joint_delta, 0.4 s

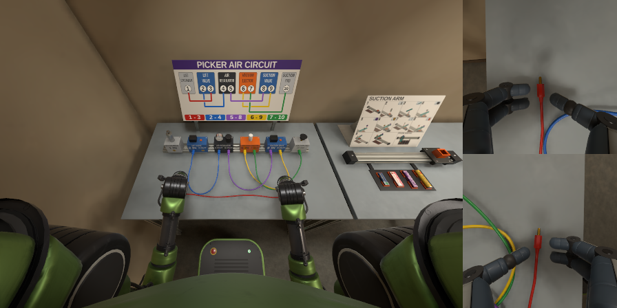R joints -5 -25 137 -16 -74 167, 356 -280 49, -1 -40 -92, -99 -14 7, 27, tips 0 -22 130, 12 22 131, -12 21 131. L joints -6 -21 134 -17 -75 167, 378 273 49, -1 40 -92, 99 -15 -7, 27, tips 0 22 130, 12 -22 130, -12 -22 130. Torso joints 629. Base. Head 0 56. Camera 103 0 773, 56 0 -83, 0 -100 0

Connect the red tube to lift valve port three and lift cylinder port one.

R501485434488576530500t500500499i500501500m500500500 L495479436487580534499t500500500i500499500m500500500 B500500500
